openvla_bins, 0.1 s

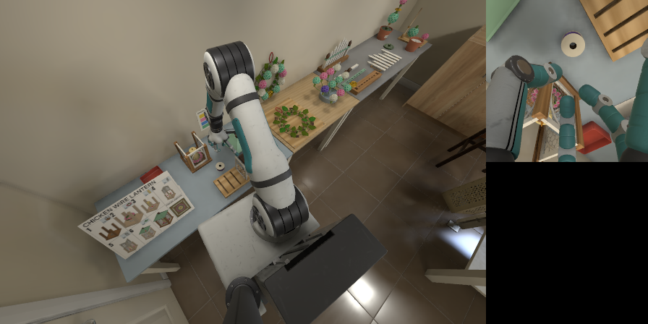R -130 -89 1024, 0 51 86, -77 55 -32, 28, tips 0 -22 146, 111 -36 131, 13 18 146, -13 18 147, -112 -36 130. Base. Camera 1067, 0 -50 -86

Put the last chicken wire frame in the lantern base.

144 136 123 128 128 128 45 128 128 128 128 128 128 128 128 128 128 128 128 128 128 128 128 128 128
